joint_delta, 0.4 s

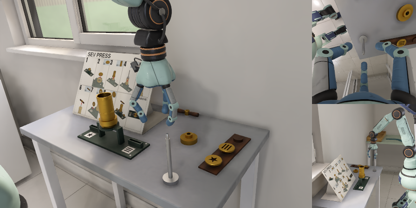R joints 23 7 122 5 43 28, 343 -150 190, 1 0 -100, 58 -82 1, 62, tips 0 -39 147, 34 19 146, -34 20 147. Torso joints 269. Base. Camera -165 -443 470, 79 47 -39, 48 -88 -8

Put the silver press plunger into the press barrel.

R547508508500486337499t500499500i501500500m500500500
